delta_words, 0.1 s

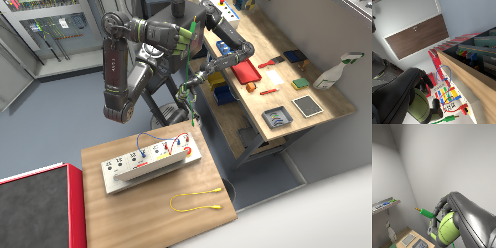R 36 343 495, 84 42 35, 51 -39 -76, 0, tips 18 37 106, 19 55 108, 7 45 63, -10 42 56, -22 42 51. L 30 767 562, -4 31 -95, 100 -2 -5, 15, tips 18 -25 106, 17 -68 108, 6 -43 74, -10 -40 66, -22 -40 59. Base. Camera 894, 3 87 50, 100 -4 0

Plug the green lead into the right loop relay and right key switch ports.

R down 14 near 1 tipaway 0t500505498i501495498m500499500r500499501l500500500 L right 0t500500500i500500500m500500500r500500499l500500500 B500500500
